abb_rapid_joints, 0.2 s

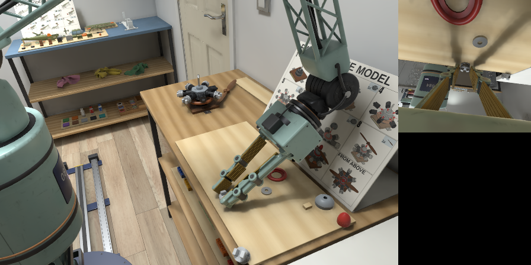R joints 19 61 99 -15 71 -6, 511 -253 837, -79 1 -61, -1 -100 0, 36. Torso joints 166. Camera 292 -753 1353, 26 80 -53, 93 -36 -9
MoveAbsJ [18.9,60.9,99.2,-15.1,71.4,-6.4], vmax, fine, tool0;
g_MoveTo 36.2;
Set_torso [165.6];

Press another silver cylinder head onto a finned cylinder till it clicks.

g_MoveTo 26.2;
